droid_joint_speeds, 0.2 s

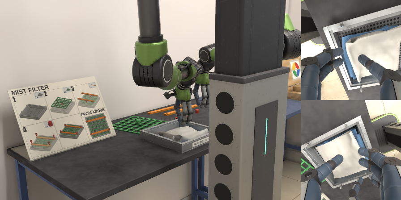R joints 7 -38 125 -10 -48 -164, 288 -261 163, 0 0 -100, -95 33 0, 29, tips 0 -24 145, 12 22 147, -12 22 147. L joints -67 -2 91 -32 -63 -124, 285 -137 115, -1 0 -100, 94 -33 -1, 28, tips 0 23 146, 12 -22 146, -12 -22 146. Torso joints 800. Base. Camera -712 932 559, 72 -65 -24, -67 -74 -3

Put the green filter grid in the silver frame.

[0.04, 0.01, -0.01, 0.04, 0.00, -0.06, 0.77, 0.000, 0.000, 0.000, 0.000, 0.000, 0.000, 0.000, 0.000, 0.000, 0.00, 0.02, -0.02, 0.00, 0.00, 0.00, 0.78, 0.000, 0.000, 0.000, 0.000, 0.000, 0.000, 0.000, 0.000, 0.000, 0.000, 0.013, -0.060, 0.00]
